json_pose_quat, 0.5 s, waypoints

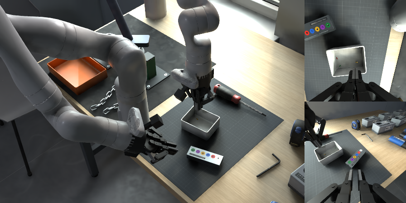R 185 -489 88, 74 27 -62, 32 -95 -3, 11. L 264 -305 81, 0 0 -100, -79 62 0, 0. Camera 286 -1185 981, -13 69 -71, 99 11 -8
{"right": {"position": [0.185, -0.489, 0.088], "rotation": [0.085, -0.889, -0.141, -0.428], "gripper": 0.011}, "left": {"position": [0.264, -0.305, 0.081], "rotation": [0.001, -0.438, 0.899, 0.001], "gripper": 0.000}}

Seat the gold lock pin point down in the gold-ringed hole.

{"left": {"position": [0.262, -0.301, 0.052], "rotation": [0.001, -0.393, 0.920, -0.006], "gripper": 0.014}}
